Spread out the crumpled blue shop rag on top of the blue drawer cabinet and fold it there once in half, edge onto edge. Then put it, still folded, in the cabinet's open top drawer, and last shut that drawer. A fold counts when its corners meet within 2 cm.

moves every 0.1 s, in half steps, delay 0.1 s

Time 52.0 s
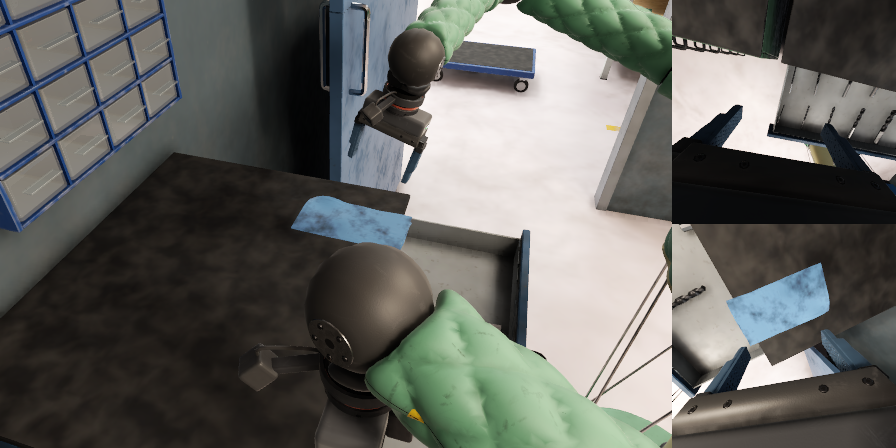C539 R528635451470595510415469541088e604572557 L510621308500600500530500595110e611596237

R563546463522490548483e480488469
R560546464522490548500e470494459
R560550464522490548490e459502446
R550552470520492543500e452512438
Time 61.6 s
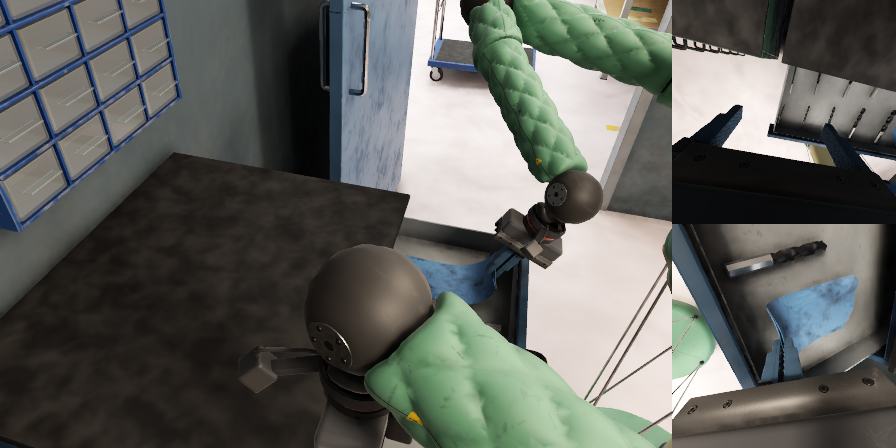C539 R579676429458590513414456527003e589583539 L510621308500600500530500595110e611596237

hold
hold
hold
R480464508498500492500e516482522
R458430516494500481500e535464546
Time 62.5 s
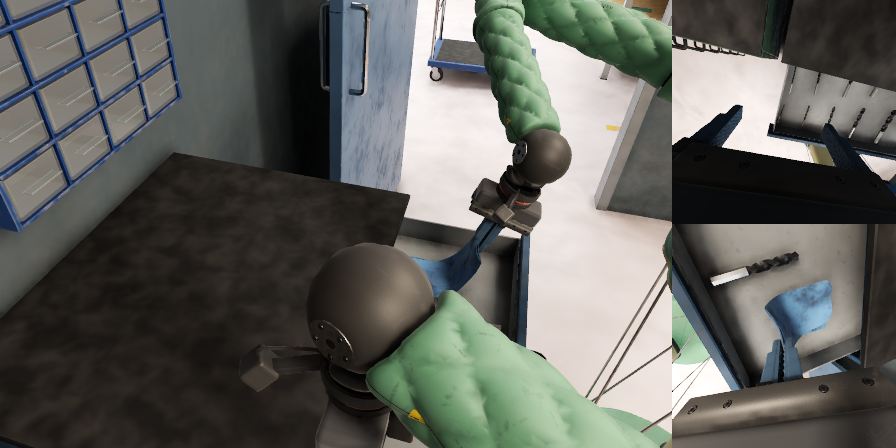C539 R567657433475596508408474529003e599574551 L510621308500600500530500595110e611596237

R448412517496500486500
R449414518496500491500
R451414519498500492500e507478499
R451412519498500492500e504476493
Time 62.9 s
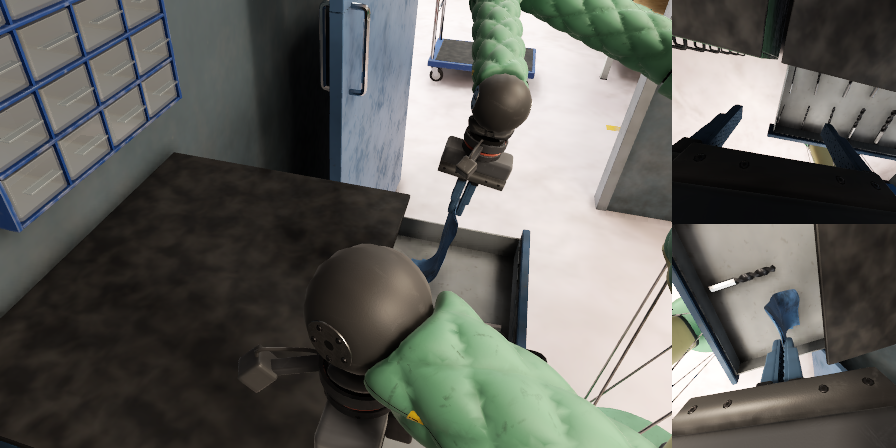C539 R556639436485599504406484530003e603569554 L510621308500600500530500595110e611596237

R450412517498500492500e499478488
R452416517498500492500e496486486
R463426514498500495500e495484484
R477438508e495484484
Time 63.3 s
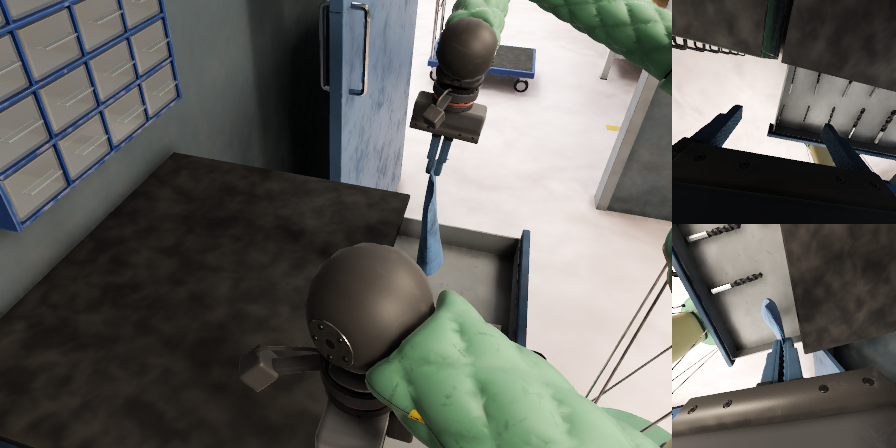C539 R544621440491600503405491530003e604563553 L510621308500600500530500595110e611596237

R488446505e496484486
R493454505e496488486
R497472505
R500486504
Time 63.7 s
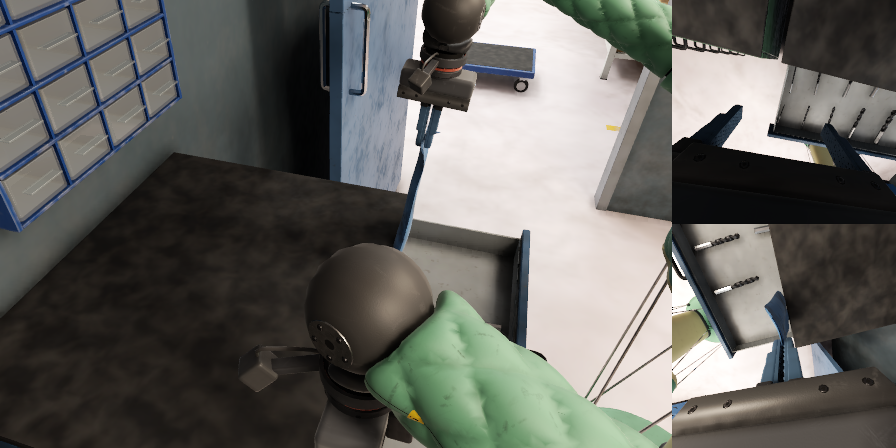C539 R541611441492600503405491530003e605559552 L510621308500600500530500595110e611596237

hold
hold
hold
R504496500
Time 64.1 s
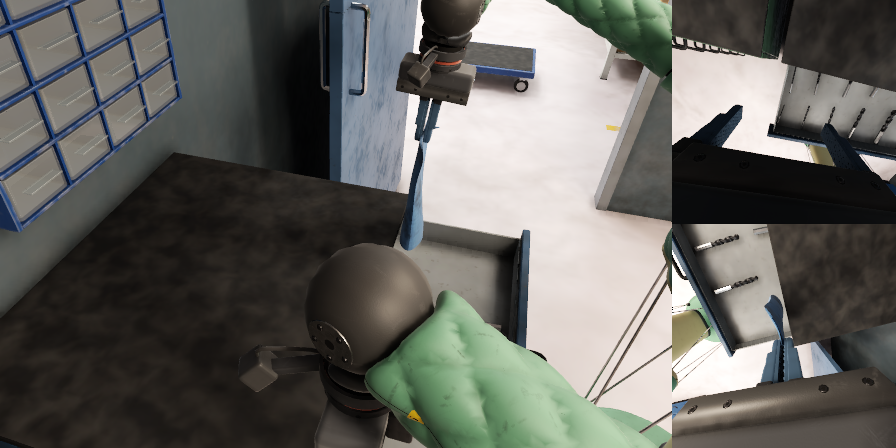C539 R541610441492600503405491530003e605559552 L510621308500600500530500595110e611596237

hold
hold
hold
R504496502
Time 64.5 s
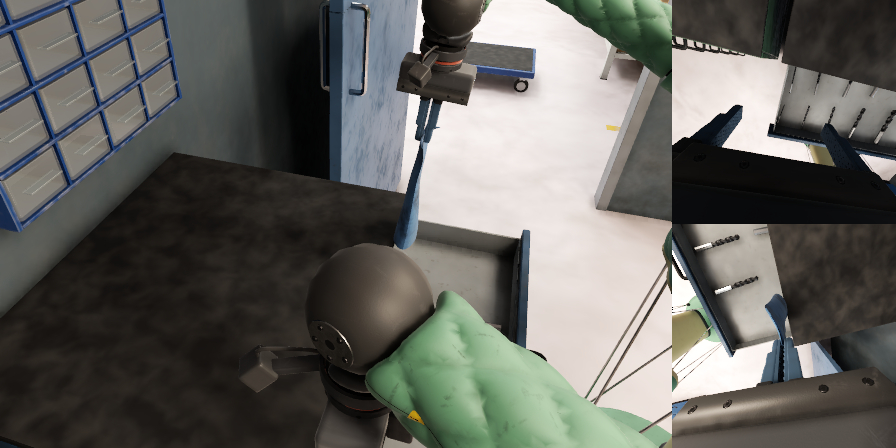C539 R541610441492600503405491530003e605559552 L510621308500600500530500595110e611596237

hold
hold
hold
hold
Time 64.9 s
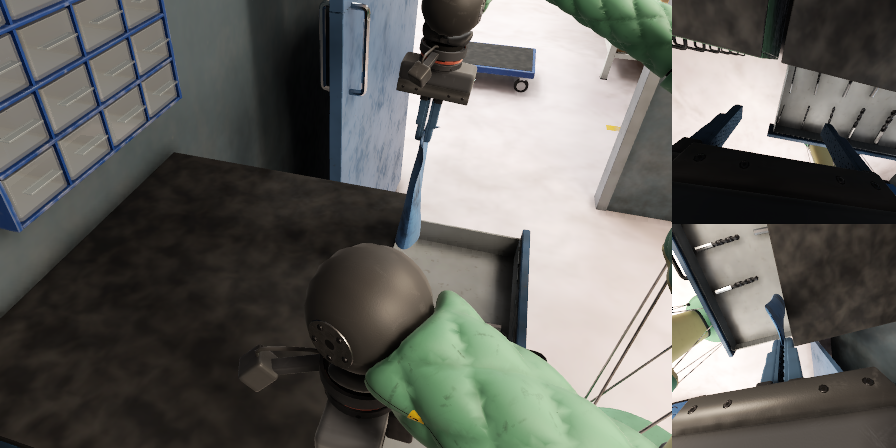C539 R541610441492600503405491530003e605559552 L510621308500600500530500595110e611596237

hold
hold
hold
hold
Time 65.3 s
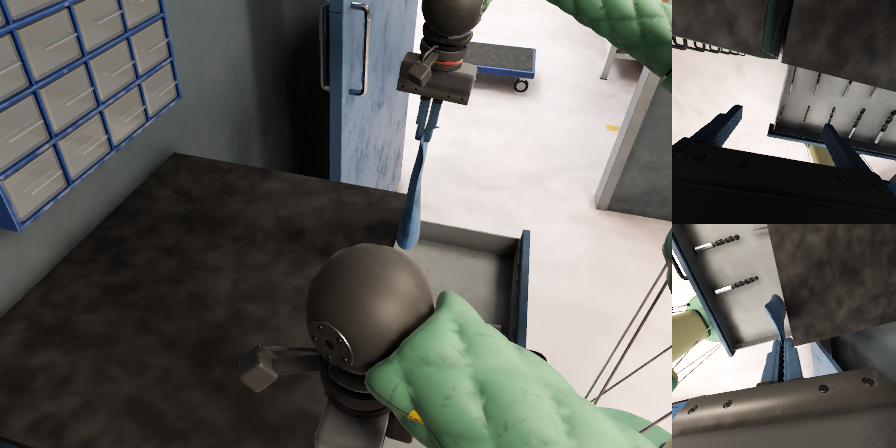C539 R541610441492600503405491530003e605559552 L510621308500600500530500595110e611596237

hold
hold
hold
hold
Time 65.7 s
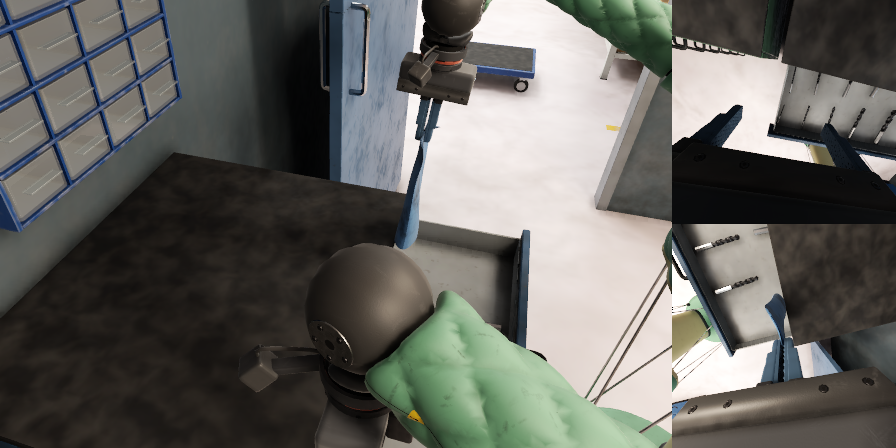C539 R541610441492600503405491530003e605559552 L510621308500600500530500595110e611596237

R493538510
R484580517e478548502
R483600518e478556504
R492592516e480552503
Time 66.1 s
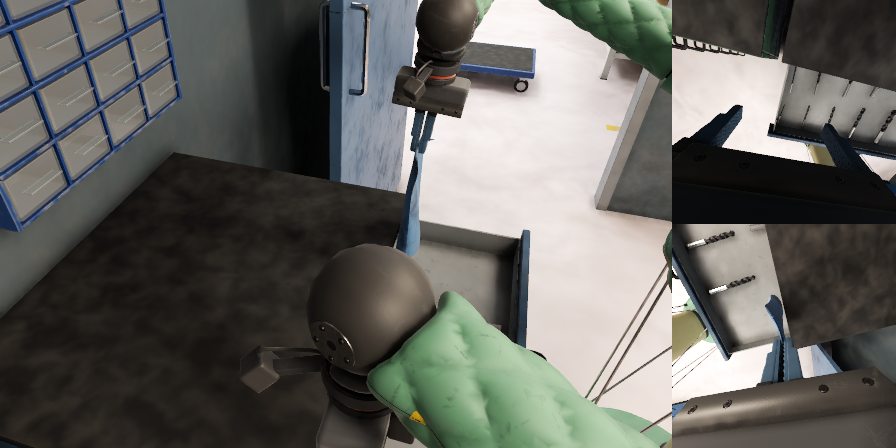C539 R539621443492600503405491530003e603566553 L510621308500600500530500595110e611596237

R519586503501500507500e486544504
R547574489504500514500e492526502
R566568479505500516500e489518494
R570564474505500516500
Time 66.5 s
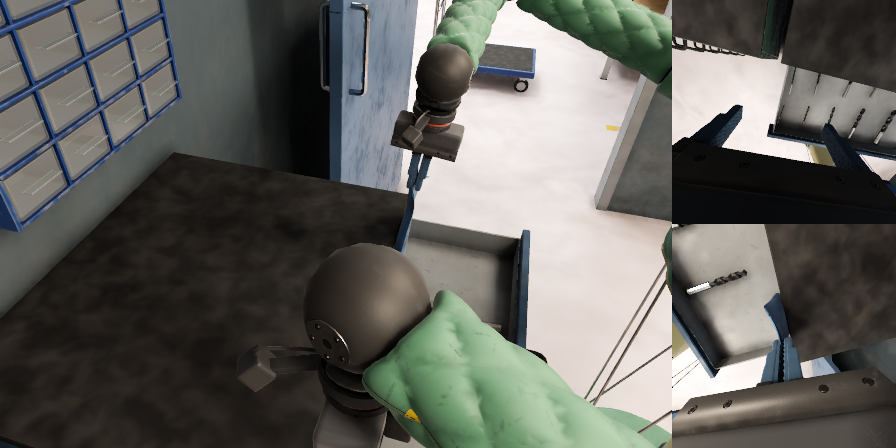C539 R544640443486599505406485530003e603572555 L510621308500600500530500595110e611596237

R569564473505500516500
R565564471506500514500
R565566471504500514500
R566564470504500514500e467520464
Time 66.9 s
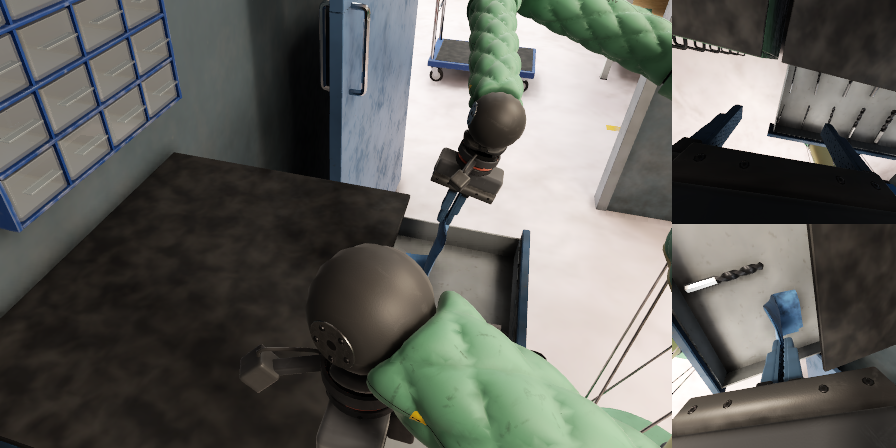C539 R558654436474596509408472529003e599575551 L510621308500600500530500595110e611596237

R569564469504500514500e463520455
R567562468505500516500
R564560469505500516500
R559556470504500514500
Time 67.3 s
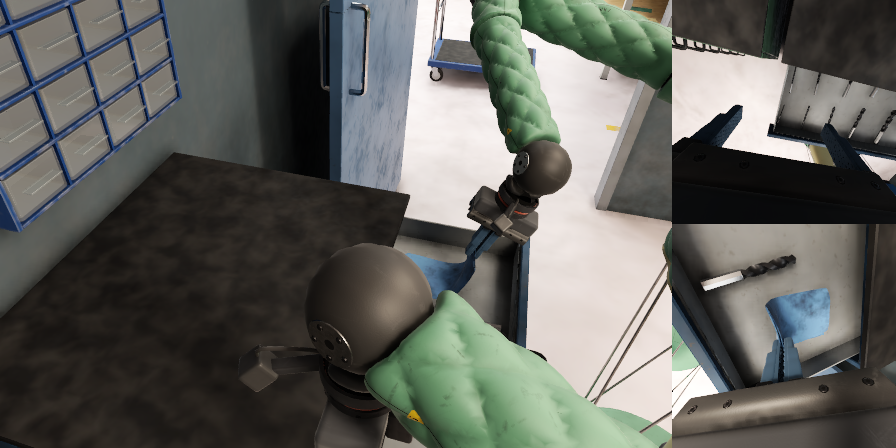C539 R572669429463592512412461528003e590580541 L510621308500600500530500595110e611596237

R538534484502500508500
R517514493
hold
R505498503
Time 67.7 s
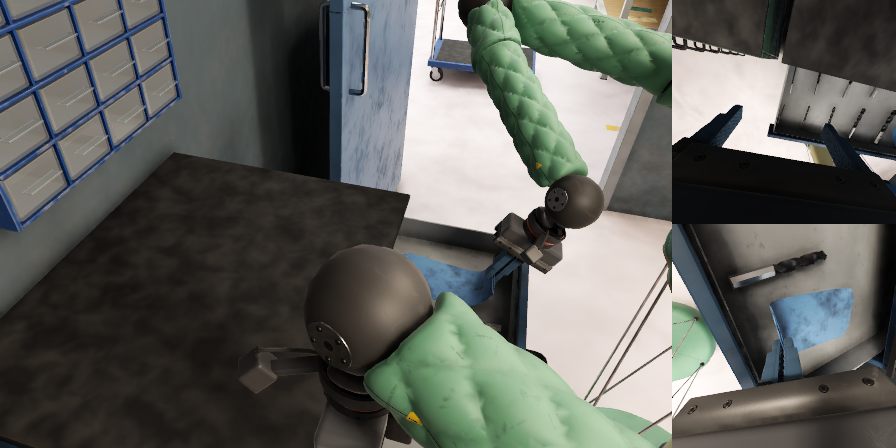C539 R578676426458590513414456527003e587583536 L510621308500600500530500595110e611595237

R504496502
hold
hold
hold
